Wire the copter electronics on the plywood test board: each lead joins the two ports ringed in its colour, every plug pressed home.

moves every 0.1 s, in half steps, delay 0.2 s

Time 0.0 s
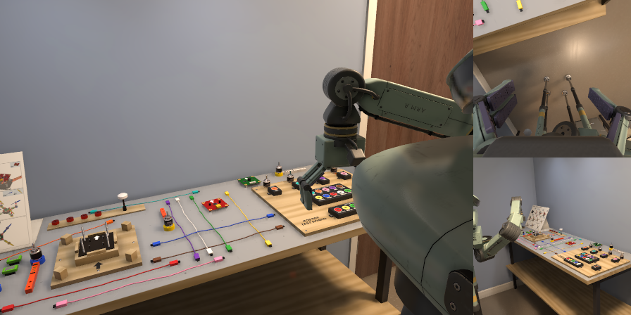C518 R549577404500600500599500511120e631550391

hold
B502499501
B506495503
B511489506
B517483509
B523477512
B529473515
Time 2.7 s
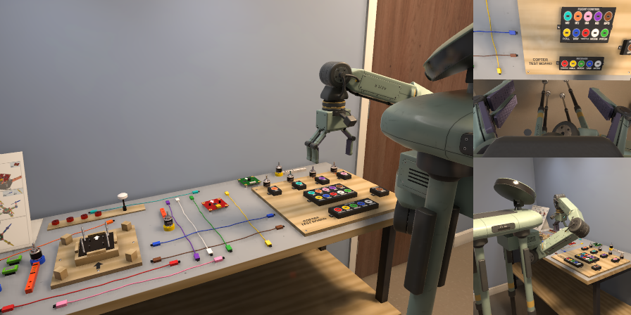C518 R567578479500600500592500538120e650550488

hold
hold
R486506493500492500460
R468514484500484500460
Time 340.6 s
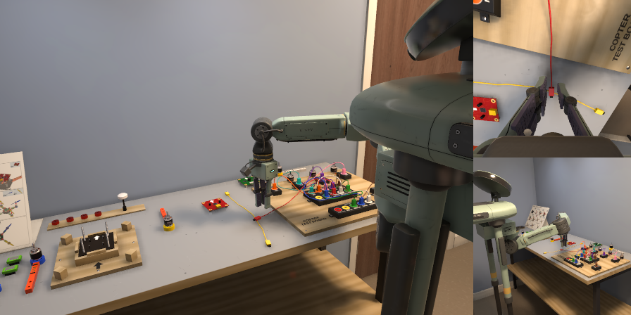C518 R516618492501600500556500417019e604557471

hold
hold
hold
R493518496
R487534491500498500500
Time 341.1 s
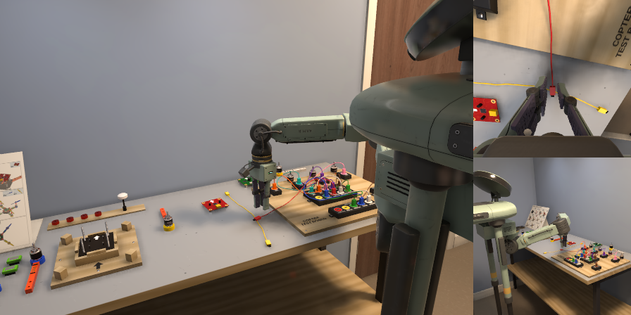C518 R516619491500600500555500416019e604557472

R487540491
R493532496
R498522496
R498514499
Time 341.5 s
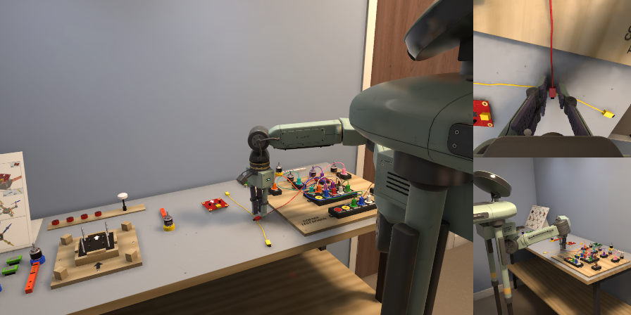C518 R514626490500600500555500417019e602560473

hold
R500502500
hold
R500500500500498500491
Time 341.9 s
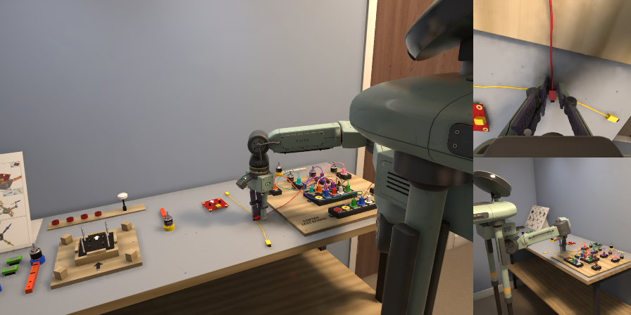C518 R514627490500600500555500417019e602561473

hold
hold
hold
hold
hold
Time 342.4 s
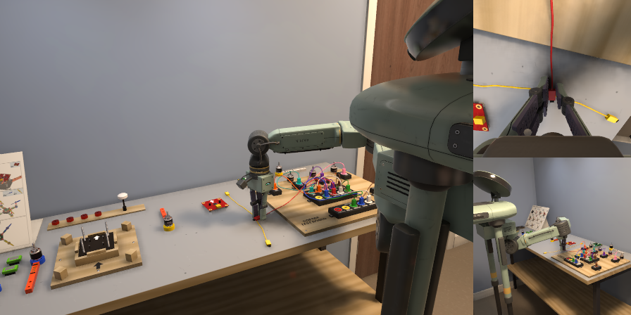C518 R513627490500600500556500417013e602561473

R500484500
R503464499
R511436502506492499500
R527416503509480497500
R557406508517458489500e536472478
R588408512524438482500e559484472
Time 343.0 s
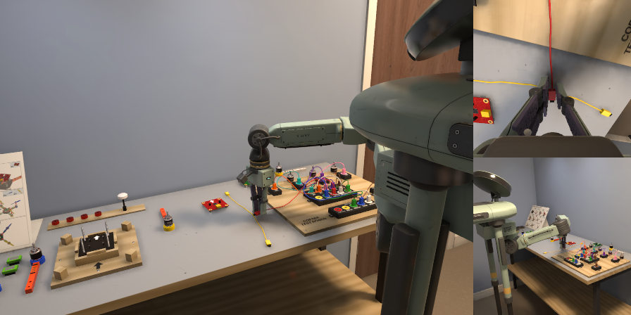C518 R515618490500600502559501420013e604555471

R609424516530424479500e588486457
R621444517535416482500
R628472516539412487500
R627496518540416493500
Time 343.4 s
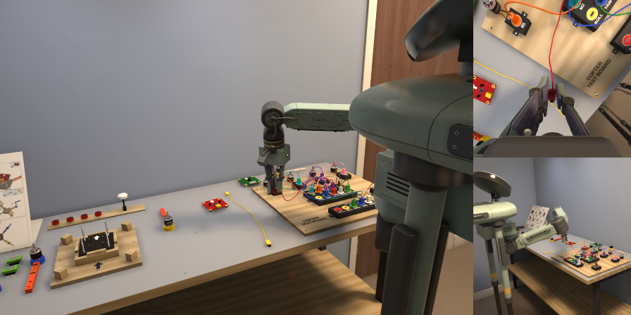C518 R533601492506597522589505455013e622552462

R624514519542422494500e661576374
R612526516539432495500
R589546510530448494500
R568564509521464497500
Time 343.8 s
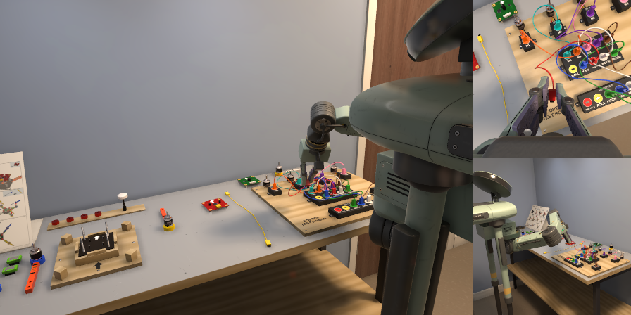C518 R559600496489587549599505512013e654567438

R542560506513478499500
R525542502507488500500
R512522500
hold
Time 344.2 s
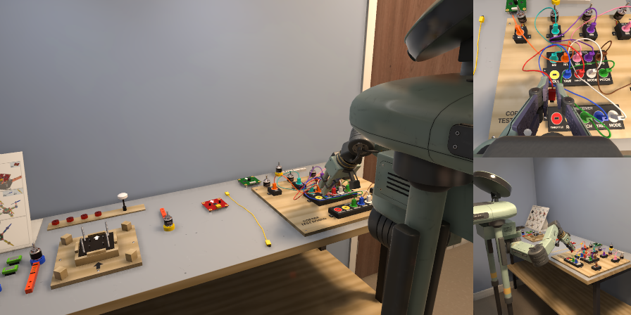C518 R571612498478579557593500536013e664584422

hold
hold
hold
R500524500
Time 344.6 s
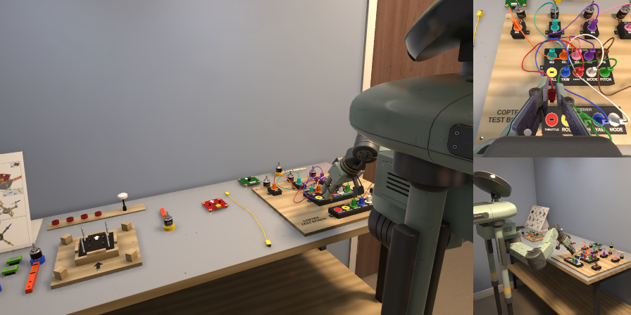C518 R572613498477579557593500537013e664585421

R500544500
R499544497
R501526496
R503506492
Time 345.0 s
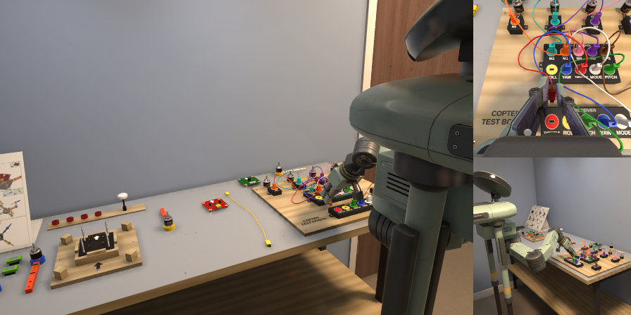C518 R572620498477579557593500537013e664588420

R504494491
R506484487496500499500
R506484487489500495500
R507490490470500488500
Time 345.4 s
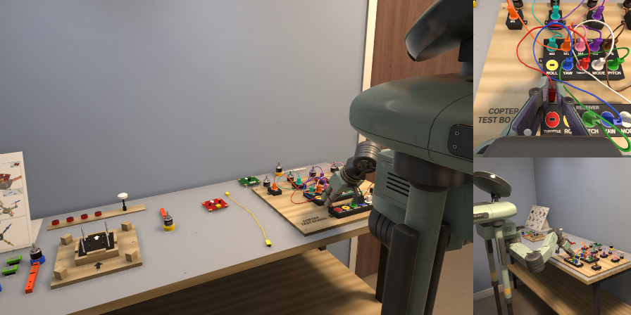C518 R573619496477579557593500537013e665588419

R504498493449500479500e462430580
R502502497434500473500e441422605
R499504497432500472500
R499502497445500478500
